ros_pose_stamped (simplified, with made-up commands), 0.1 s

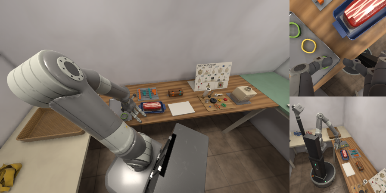R 294 -272 91, -4 -20 -98, -99 14 1, 28, tips 0 -27 158, 30 123 158, 0 24 160, -30 117 164. Base. Head -62 48. Camera -23 87 803, 31 -59 -74, -88 -47 0
pose: {position: {x: 0.2938, y: -0.2718, z: 0.0906}, orientation: {x: 0.653, y: -0.751, z: 0.063, w: 0.079}}
gripper: {position: 0.0277}
thumb: {thumb_x: 0.0000, thumb_y: -0.0269, thumb_z: 0.1580}
index: {index_x: 0.0303, index_y: 0.1233, index_z: 0.1583}
middle: {middle_x: 0.0000, middle_y: 0.0241, middle_z: 0.1598}
ring: {ring_x: -0.0303, ring_y: 0.1171, ring_z: 0.1636}
base: {forward: 0.0000, left: 0.0000, turn_left: 0.000}
head: {pan: -1.083, tilt: 0.836}

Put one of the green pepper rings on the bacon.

pose: {position: {x: 0.3175, y: -0.2483, z: 0.0748}, orientation: {x: 0.613, y: -0.775, z: 0.074, w: 0.134}}
thumb: {thumb_x: 0.0000, thumb_y: -0.0267, thumb_z: 0.1580}
index: {index_x: 0.0303, index_y: 0.1250, index_z: 0.1571}
middle: {middle_x: 0.0000, middle_y: 0.0244, middle_z: 0.1596}
ring: {ring_x: -0.0303, ring_y: 0.1221, ring_z: 0.1596}
